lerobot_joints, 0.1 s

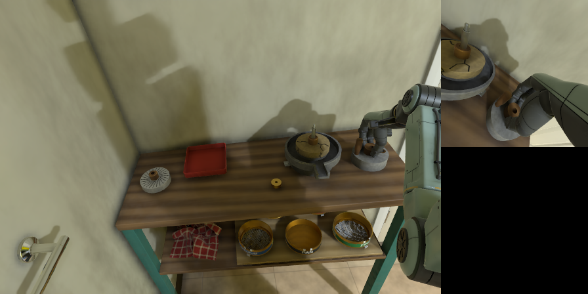R joints 74 7 105 14 -77 -21, 286 -485 58, 0 0 -100, 62 -79 0, 30, tips 20 31 149, 31 79 150, 8 81 150, -13 51 67. Torso joints 724. Base. Camera 190 276 647, 55 -56 -62, -78 -61 -14
{"j1.pos": 74.1, "j2.pos": 6.6, "j3.pos": 104.8, "j4.pos": 13.6, "j5.pos": -76.9, "j6.pos": -21.1, "grip.pos": 26, "thumb_x.pos": 20.2, "thumb_y.pos": 31.3, "thumb_z.pos": 148.6, "index_x.pos": 31.5, "index_y.pos": 78.8, "index_z.pos": 149.6, "middle_x.pos": 8.0, "middle_y.pos": 81.0, "middle_z.pos": 150.0, "ring_x.pos": -13.4, "ring_y.pos": 51.2, "ring_z.pos": 67.5, "t1.pos": 723.5, "forward.pos": 0.0, "left.pos": 0.0, "turn_left.pos": 0.0}

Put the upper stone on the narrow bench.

{"j1.pos": 74.1, "j2.pos": 6.6, "j3.pos": 104.6, "j4.pos": 13.5, "j5.pos": -76.7, "j6.pos": -21.2, "grip.pos": 13, "thumb_x.pos": 22.1, "thumb_y.pos": 55.2, "thumb_z.pos": 141.1, "index_x.pos": 29.2, "index_y.pos": 67.5, "index_z.pos": 146.2, "middle_x.pos": 7.7, "middle_y.pos": 68.1, "middle_z.pos": 145.1, "ring_x.pos": -13.4, "ring_y.pos": 51.0, "ring_z.pos": 67.9, "t1.pos": 723.4, "forward.pos": 0.1, "left.pos": 0.0, "turn_left.pos": 0.0}
